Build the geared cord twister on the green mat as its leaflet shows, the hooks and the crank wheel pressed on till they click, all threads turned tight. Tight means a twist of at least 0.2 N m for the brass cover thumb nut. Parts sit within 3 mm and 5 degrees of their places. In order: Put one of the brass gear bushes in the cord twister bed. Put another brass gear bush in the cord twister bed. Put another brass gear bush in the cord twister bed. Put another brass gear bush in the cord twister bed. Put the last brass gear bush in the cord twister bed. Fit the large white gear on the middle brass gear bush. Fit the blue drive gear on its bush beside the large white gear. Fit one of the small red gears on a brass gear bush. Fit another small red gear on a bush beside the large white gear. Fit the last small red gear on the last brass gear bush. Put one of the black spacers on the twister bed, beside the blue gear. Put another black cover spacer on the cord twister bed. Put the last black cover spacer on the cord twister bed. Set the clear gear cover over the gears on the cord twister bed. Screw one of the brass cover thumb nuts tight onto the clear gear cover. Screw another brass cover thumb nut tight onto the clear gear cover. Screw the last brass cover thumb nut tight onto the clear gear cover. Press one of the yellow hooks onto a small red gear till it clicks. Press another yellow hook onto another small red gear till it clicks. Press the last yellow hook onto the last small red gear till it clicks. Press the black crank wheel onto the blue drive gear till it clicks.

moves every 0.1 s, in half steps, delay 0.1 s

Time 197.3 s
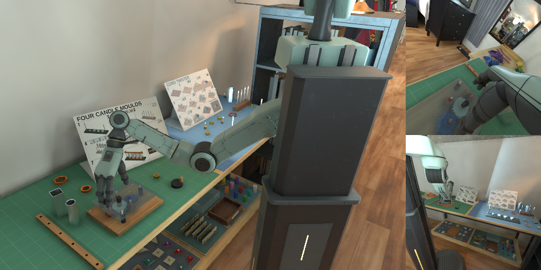C529 R423683466505600499470501405110t521490649i529622650m507617650r487548579e504655484

hold
hold
R501498502t500503501i500503499m500499500
R509490513500506500500t500509501i500499499m500496500
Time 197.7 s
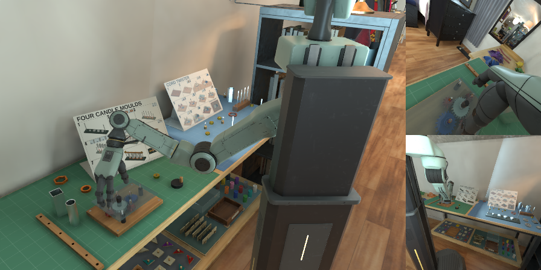C529 R423683466505600499470501405115t520487647i530620651m508625650r487548579e504655484

R516482530499512502500t500512501i500496499m500493500
R526486553499516502500t500512500i501494499m500490500
R536494571499520502500t500510500i501494498m500490500
R543502581499524502500t500510500i500493499m500489500
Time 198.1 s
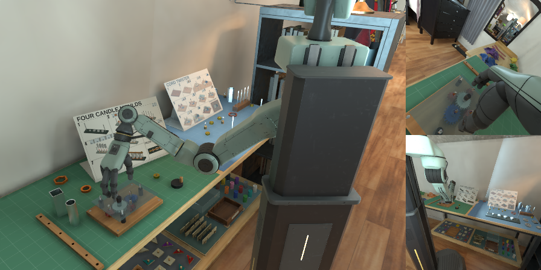C529 R428680475503600499460500408094t520501649i531613650m508616650r487548579e508658487

R544508586502524501500t500510500i500492500m500490500
R544508586502524501500t500511500i500491500m500489500
R544508586502526501500t500511500i500490500m500489500
R544508586502526501500t500510500i500489500m500489500
